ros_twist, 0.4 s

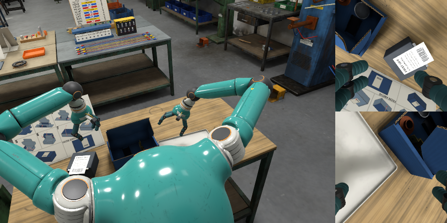R 456 -213 951, 19 48 -86, 58 65 49, 112, tips 0 -65 146, 12 65 147, -12 62 147. L 440 182 1093, 16 1 -99, -52 85 -8, 59, tips 0 39 145, 12 -37 146, -12 -37 147. Base. Camera -409 107 1739, 76 -27 -59, -38 -92 -7

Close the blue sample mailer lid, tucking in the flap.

right_twist: {linear: {x: 0.061, y: -0.011, z: -0.028}, angular: {x: 1.10, y: 1.01, z: -0.65}}
right_gripper: {position: 0.126}
right_thumb: {thumb_x: 0.000, thumb_y: -0.008, thumb_z: -0.004}
right_index: {index_x: 0.000, index_y: -0.003, index_z: -0.002}
right_middle: {middle_x: 0.000, middle_y: 0.008, middle_z: -0.002}
left_twist: {linear: {x: 0.091, y: -0.211, z: 0.089}, angular: {x: -0.13, y: 0.25, z: 1.17}}
left_gripper: {position: 0.059}
left_thumb: {thumb_x: 0.000, thumb_y: 0.000, thumb_z: 0.000}
left_index: {index_x: 0.000, index_y: 0.000, index_z: 0.000}
left_middle: {middle_x: 0.000, middle_y: 0.000, middle_z: 0.000}
cmd_vel: {linear: {x: 0.000, y: 0.000}, angular: {z: 0.000}}
